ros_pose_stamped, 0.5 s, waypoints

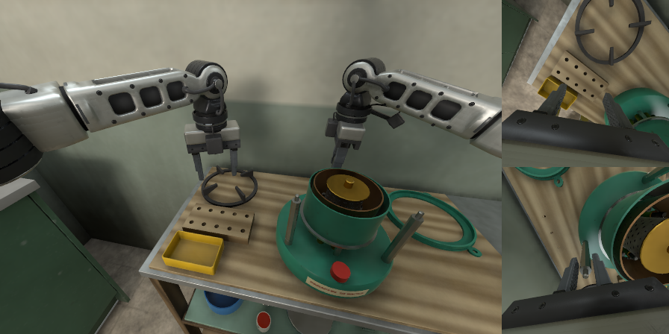R 495 -302 184, 0 0 -100, -90 43 0, 26. L 507 4 183, 0 0 -100, 7 -100 0, 68. Base. Camera 127 -15 460, 81 -14 -58, -17 -99 0
right_pose: {position: {x: 0.4948, y: -0.3020, z: 0.1837}, orientation: {x: 0.532, y: -0.847, z: -0.002, w: 0.000}}
right_gripper: {position: 0.0261}
left_pose: {position: {x: 0.5074, y: 0.0043, z: 0.1831}, orientation: {x: -0.999, y: -0.034, z: 0.001, w: 0.001}}
left_gripper: {position: 0.0684}
base: {forward: 0.0000, left: 0.0000, turn_left: 0.000}

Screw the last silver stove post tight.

right_pose: {position: {x: 0.4947, y: -0.3019, z: 0.1839}, orientation: {x: 0.894, y: -0.447, z: -0.001, w: 0.001}}
left_pose: {position: {x: 0.5074, y: 0.0043, z: 0.1832}, orientation: {x: -0.999, y: -0.034, z: 0.001, w: 0.001}}
left_gripper: {position: 0.0690}
